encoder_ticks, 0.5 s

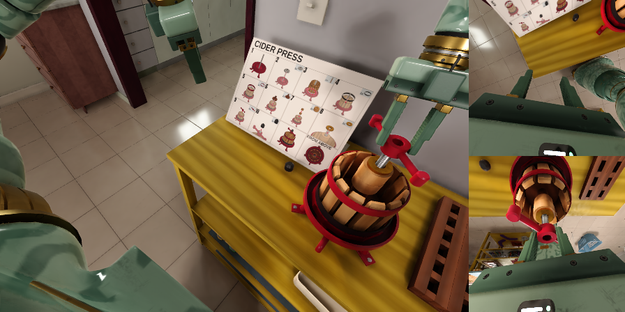R joints 112 4 -98 54 -112 138 -7, 510 -38 1073, -38 -4 -93, 11 -99 -1, 36. L joints 117 69 -80 117 -127 125 -39, 446 329 1129, 25 0 -97, -67 -72 -17, 56. Torso joints 298. Base. Camera 147 44 1331, 55 37 -75, 55 -83 0
3325,2089,937,2662,775,3622,1973,36,3374,2833,1134,3380,603,3470,1604,56,298,0,0,2048

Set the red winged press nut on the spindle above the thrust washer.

3299,2097,945,2679,771,3593,2000,0,3375,2833,1134,3381,604,3470,1604,56,298,0,0,2048
